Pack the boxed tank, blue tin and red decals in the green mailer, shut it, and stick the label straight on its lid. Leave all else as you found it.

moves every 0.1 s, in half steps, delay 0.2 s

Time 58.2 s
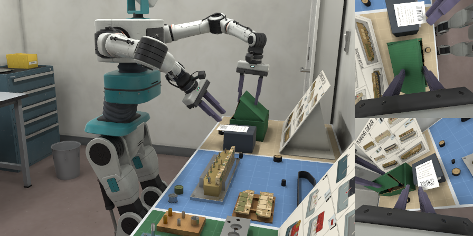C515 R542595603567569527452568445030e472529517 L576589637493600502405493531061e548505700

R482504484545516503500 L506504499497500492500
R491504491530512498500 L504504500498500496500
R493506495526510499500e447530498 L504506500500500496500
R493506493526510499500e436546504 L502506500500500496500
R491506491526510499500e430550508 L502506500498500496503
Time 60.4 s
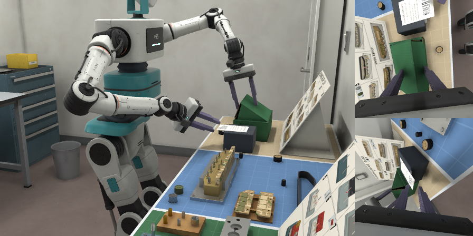C515 R537602596576541550445582517030e428557517 L576593637526596491408527530068e546500711

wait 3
R502502500
R504502500
hold
hold
L491520505
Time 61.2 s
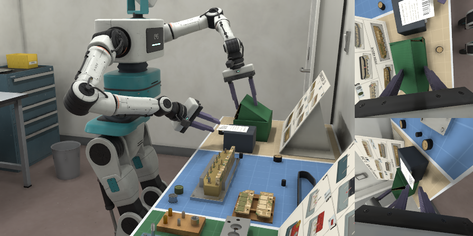C515 R537602596576541550445582517030e428557517 L576593637526596491409528530069e546500711

L494514503505500509490
L498504502505500511500
L500496500503500512500
L502492500503500510500
L504490498503500508500
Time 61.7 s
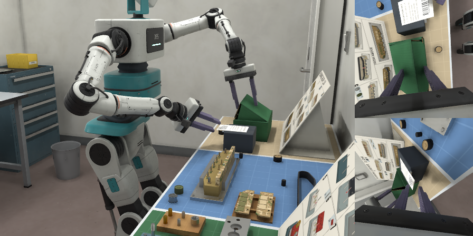C515 R538602596576541550445582517030e428557517 L576592637521597493407522530067e546500710

L504494498500500504490
L506496497500500498500
L504498500499500494500
L504498498497500494500
L506498499497500494500
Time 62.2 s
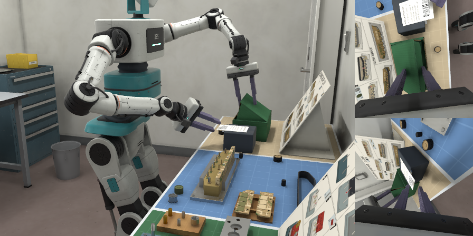C515 R538602596576541550445582517030e428557517 L576591636520598494407521531052e546500709

L506500499e498492498
L504500500500500496500
hold
hold
hold
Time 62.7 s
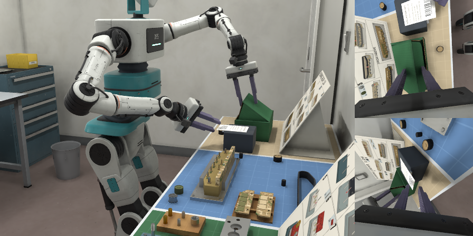C515 R538602596576541550445582517030e428557517 L577590636524597492408525530051e545498710

R504500500 L500504500500500498500
R510500497 L498506500497500494500
R515502494 L496510502497500492500
R521500491e510508503 L496512502497500490500
R521498491e510508503 L497514504497500488500
R519496494e512502501 L495516505497500488505
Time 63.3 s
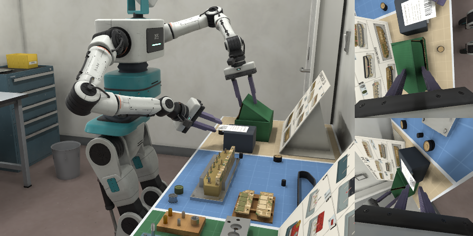C515 R540602595576541550445582517030e430558517 L577591636528595491409530530052e545498711

R516492496 L494516503
R510490497 L492518503500500502510
R506492497 L491516505506500513500
R504494500500500500470 L491514505509500525508
R502496500e497508504 L488512503512500533500
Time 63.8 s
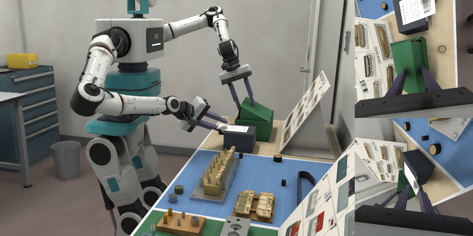C515 R544600594576541550445582517030e433557517 L575595637533594489411535529062e545499711

Re495508505 L488512503512500535500
L488512503510500531500
L488512503507500525500
L490514501504500518500
L494516501503502510500
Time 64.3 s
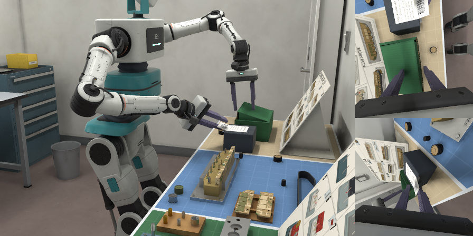C515 R545599594576541550445582517005e432558517 L573597638507600498405507531066e547504706

L494518501
L496516498500500502500
R502498500 L496512498
R502494500 L498508498500500502500
R504486500 L498506498
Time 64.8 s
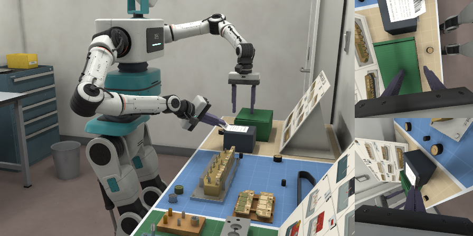C515 R544599594576541550445582517000e432558517 L572601638501600500405501531066e548507705

R506482499e500502500
R508478497e502500500 L498494498e498492496
R508476499e506494497 L500482500500500502492e496484498
R508472497e507488493 L506466503
R506470499e507488493 L515458510500500500480
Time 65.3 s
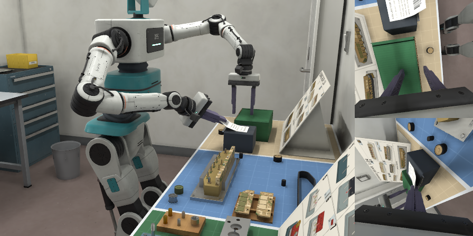C515 R546594593576541550445582517000e433557517 L571600638500600500405500531066e548506705

R504466500e505486493 L533464524
R504462500e505486493 L553474536500500500478
R502460500e505484491 L562486543
R502462500e505484491 L568490546500500500493
R500470500e503486494 L568492548
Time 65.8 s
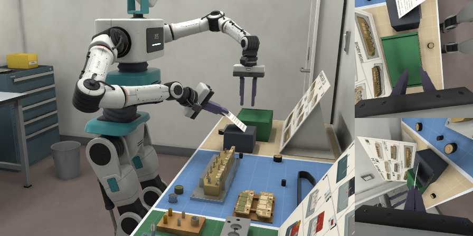C515 R547586593576541550445582517000e435553515 L580592644500600500405500531033e547504709

R500480500 L564492545
R500490500 L546494533
L531496521
hold
L504500502
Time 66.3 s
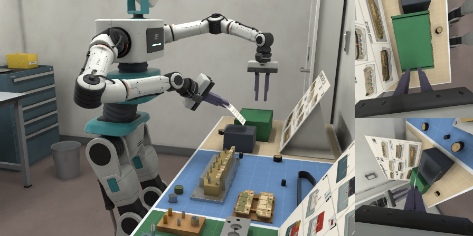C515 R547580593576541550445582517000e435551514 L596590655500600500405500531026e547507711

L500500500
hold
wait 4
R498498500
hold
R500500500
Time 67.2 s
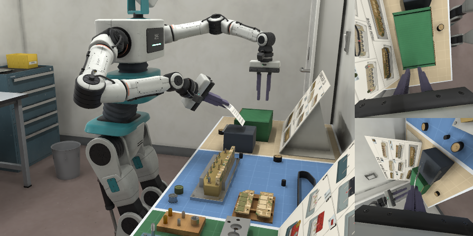C515 R547580593576541550445582517000e435551514 L597589656500600500405500531026e547507711

hold
R505500505
R514500516
R528500535
R543498555500502500500
R552498568e578568549
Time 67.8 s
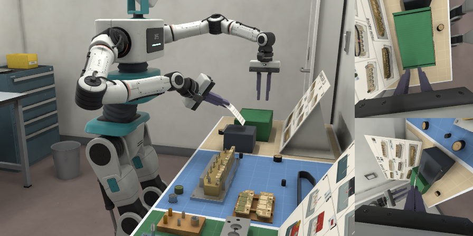C515 R549580596576541550445582517000e440557516 L597589656500600500405500531026e547507711

R559498572e585558556
R561498575e586552564
R560498578e583544569
R560498578500502500500e579534571
R559498576e575526574
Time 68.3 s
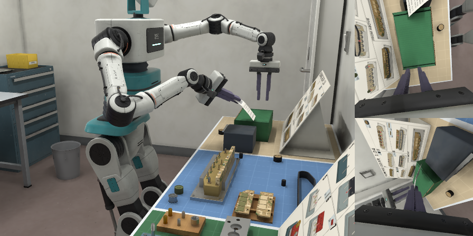C515 R564579615577541550445582517000e463572533 L597589656500600500405500531026e547506711

R555502570e565518569
R545506559e549510559
R533512542e529508543
R517520522e509510525
R501526508e493512511
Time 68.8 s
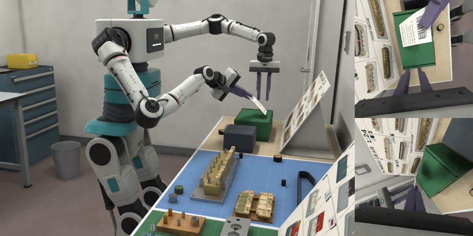C515 R579580634577541549445582518000e478577550 L597589656500600500405500531026e547506711

R493524505e486512504
R490522503e486512502
R488522503e484512502
R486524504e484512502
R486524504e484512502
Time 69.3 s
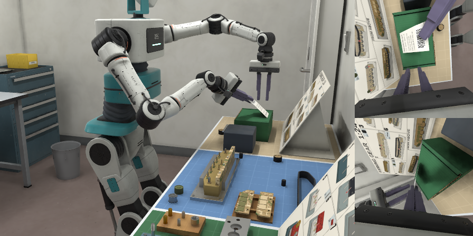C515 R578587636577541549445582518000e476580551 L597589656500600500405500531026e547507711

R488526503e484512504
R492522503e486510504
R492522503e488508503 L499502494
R494520503e490506503 L494504483
R496516500e492504503 L488510465
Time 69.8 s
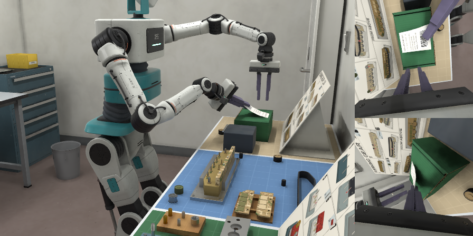C515 R575592637577541549446582518000e472583552 L597589656500600500405500531026e548507711

R498512500e494504501 L481516446
R498510500e496504500 L476520432
R498506500e496502500 L475522428
R500504500e498502500 L478524436
R500502500e498502500 L482528450
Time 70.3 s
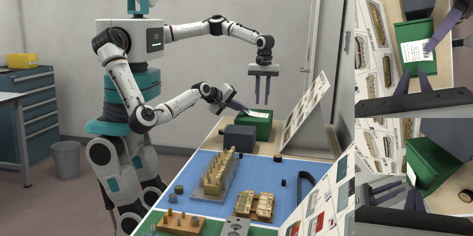C515 R575596637577541549445582518000e470584553 L592593643500600500405500531026e548509700

R500502500 L488530465
L494526481
L497522492
L500514498
R500496500500500500515 L500512500
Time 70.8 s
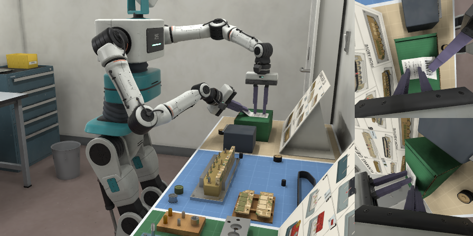C515 R574597637577541549445582518000e470584553 L589600633500600500405500531027e549513693

R502492500
R504490500
R506488499
R506488499
hold
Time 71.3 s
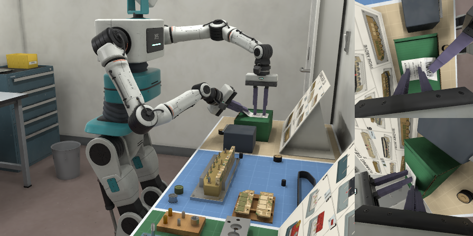C515 R575596637577541549445581518006e471583553 L588601633500600500405500531027e549513693

R496500502
R490502503
R486504502
R479502507e477518513
R475504509e460534535
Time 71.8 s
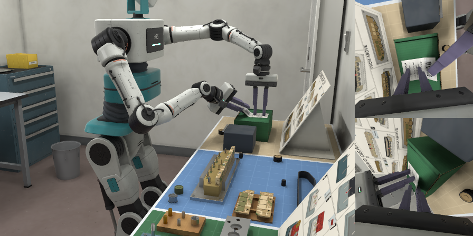C515 R574595638577541549445582518015e470584553 L589601633501600500405501531026e549513693

R473502511e448544555
R477502509e452540554 L500506500
R484502504e465528542 L496498502
R489498495500500500518e476514521 L490486503
R490492485e486502498 L485468506
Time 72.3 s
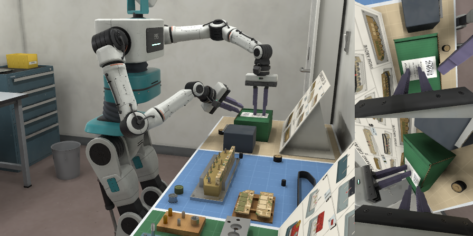C515 R567595640577541549445582518015e459593564 L588601633500600500405500531026e549513693

R486482467500500500537e487494473 L475466509
R480470450e484488454 L467482512
R474464437500500500535e481482442 L469500512
R472460431e478478434 L477512509
R472460431500500500509e476474434 L486522504
